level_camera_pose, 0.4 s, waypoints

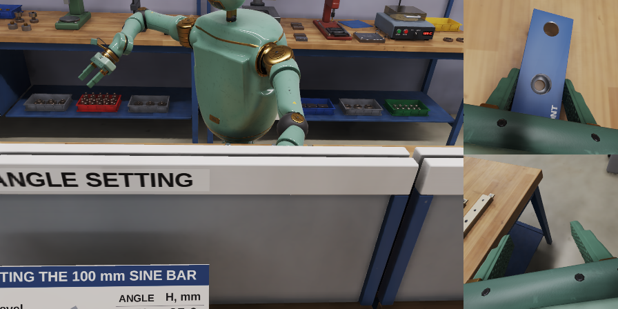R -555 637 1538, -64 59 -49, -61 0 79, 80. L -41 787 826, -61 79 7, 11 0 99, 58. Base. Camera 806, 2 53 85, 100 -4 0
R361659635436559451439500579080 L490697456439579507511500599058 B500500500

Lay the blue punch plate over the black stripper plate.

R361659634 L490694456439579507511500599048
